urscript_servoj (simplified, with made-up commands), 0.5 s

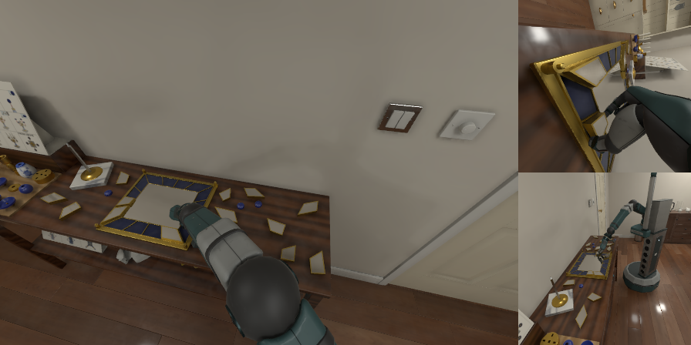R joints -96 57 70 5 -53, 4 758 829, 44 39 -81, -71 71 -5, 26, tips 14 18 124, 15 74 125, 6 45 63. Torso joints 561. Base. Head 57 46. Camera -16 241 1514, 38 59 -72, 84 -54 0
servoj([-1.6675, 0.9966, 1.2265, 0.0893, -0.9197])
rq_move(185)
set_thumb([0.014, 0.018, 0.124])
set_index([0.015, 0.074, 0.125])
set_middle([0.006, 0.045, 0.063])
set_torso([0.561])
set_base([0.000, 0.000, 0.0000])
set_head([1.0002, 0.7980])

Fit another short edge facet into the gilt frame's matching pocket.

servoj([-1.6665, 1.0012, 1.2227, 0.0938, -0.9217])
rq_move(171)
set_thumb([0.014, 0.013, 0.124])
set_index([0.015, 0.079, 0.125])
set_base([0.000, 0.000, 0.0007])
set_head([0.9991, 0.7984])
